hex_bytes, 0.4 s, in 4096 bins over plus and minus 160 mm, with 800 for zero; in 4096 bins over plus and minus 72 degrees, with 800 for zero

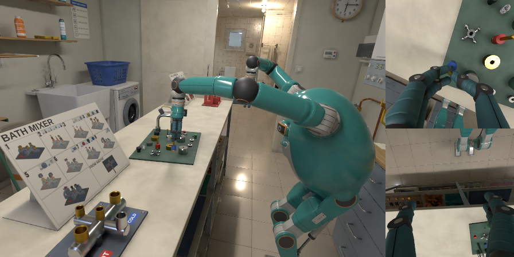R 344 300 1400, 0 100 1, -25 1 -97, 126, tips 0 -75 146, 12 74 147, -12 74 147. L -61 389 992, -5 99 -12, -15 11 98, 0, tips 0 10 145, 12 -8 147, -12 -4 145. Base. Camera 501, 1 33 95, 100 -5 0

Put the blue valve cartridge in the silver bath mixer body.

80080080080080080000080080080080080080080080080077F6AC74A800800800FFF800800800800800800800800800800800800
